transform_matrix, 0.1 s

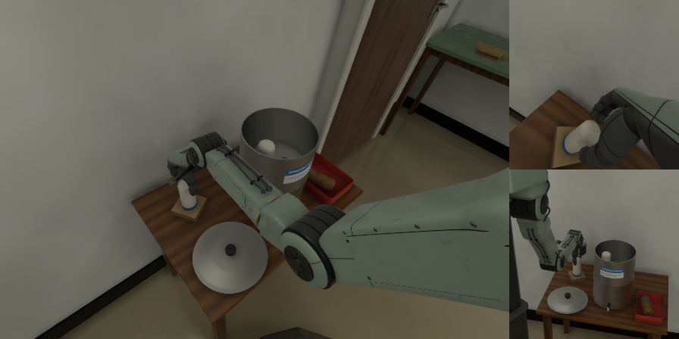R 659 286 761, -1 0 -100, 90 45 -1, 62, tips 19 16 149, 30 96 150, 8 97 150, -13 48 79. Base. Camera 101 247 1434, 64 -21 -74, -23 -97 7
matrix: -0.445 0.895 -0.006 0.659 0.896 0.445 -0.003 0.286 -0.001 -0.007 -1.000 0.761; gripper: 0.062; thumb: 0.019 0.016 0.149; index: 0.030 0.096 0.150; middle: 0.008 0.097 0.150; ring: -0.013 0.048 0.079
base: 0.000 0.000 0.000

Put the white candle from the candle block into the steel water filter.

matrix: -0.444 0.896 0.000 0.659 0.896 0.444 -0.001 0.286 -0.001 -0.001 -1.000 0.746; gripper: 0.051; thumb: 0.019 0.023 0.149; index: 0.030 0.090 0.150; middle: 0.008 0.090 0.150
